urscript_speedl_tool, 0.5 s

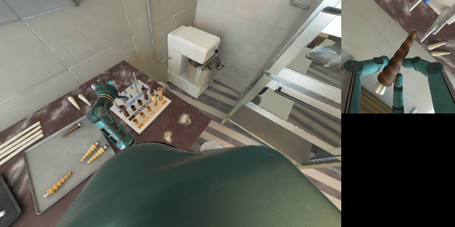R -370 471 447, -55 37 75, -72 25 -65, 28, tips 0 -28 152, 15 9 151, -19 11 151. Base. Camera 1472, 0 86 50, 100 0 0

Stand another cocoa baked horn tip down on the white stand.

speedl(in_tool([0.162, -0.146, -0.055, 0.29, -0.07, 0.34]), a=5)
rq_move(231)
set_thumb([0.002, 0.000, -0.002])
set_index([0.000, 0.000, 0.000])
set_middle([0.000, 0.000, 0.000])
set_base([0.000, 0.000, 0.000])
